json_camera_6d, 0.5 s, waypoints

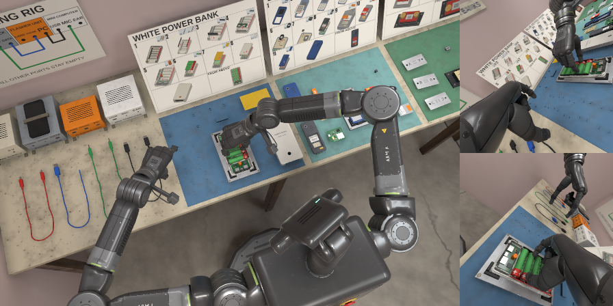R 15 -11 1313, 0 32 95, -96 27 -9, 22, tips 17 20 124, 21 72 125, 6 43 74, -10 40 66, -21 39 59. L -187 29 1239, 10 9 99, -33 94 -5, 50, tips 15 -3 125, 16 -91 125, 7 -44 74, -10 -40 66, -22 -39 59. Base. Camera 1279, -1 -33 -94
{"right": {"position": [0.015, -0.011, 1.313], "rotation": [0.281, 0.909, -0.309, -0.960, 0.265, -0.091], "gripper": 0.022, "thumb": [0.017, 0.020, 0.124], "index": [0.021, 0.072, 0.125], "middle": [0.006, 0.043, 0.074], "ring": [-0.010, 0.040, 0.066], "little": [-0.021, 0.039, 0.059]}, "left": {"position": [-0.187, 0.029, 1.239], "rotation": [0.939, 0.320, -0.123, -0.328, 0.943, -0.052], "gripper": 0.050, "thumb": [0.015, -0.003, 0.125], "index": [0.016, -0.091, 0.125], "middle": [0.007, -0.044, 0.074], "ring": [-0.010, -0.040, 0.066], "little": [-0.022, -0.039, 0.059]}, "base": [0.000, 0.000, 0.000]}

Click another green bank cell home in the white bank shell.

{"right": {"position": [0.017, -0.008, 1.310], "rotation": [0.299, 0.901, -0.314, -0.954, 0.285, -0.091], "gripper": 0.022, "thumb": [0.017, 0.021, 0.124], "index": [0.020, 0.076, 0.126], "middle": [0.006, 0.043, 0.073], "ring": [-0.010, 0.040, 0.066], "little": [-0.021, 0.039, 0.060]}, "left": {"position": [-0.188, 0.028, 1.241], "rotation": [0.937, 0.325, -0.126, -0.334, 0.941, -0.056], "gripper": 0.051, "thumb": [0.015, -0.003, 0.125], "index": [0.015, -0.092, 0.125], "middle": [0.007, -0.044, 0.073], "ring": [-0.010, -0.040, 0.065], "little": [-0.021, -0.039, 0.059]}, "base": [0.000, 0.000, 0.000]}
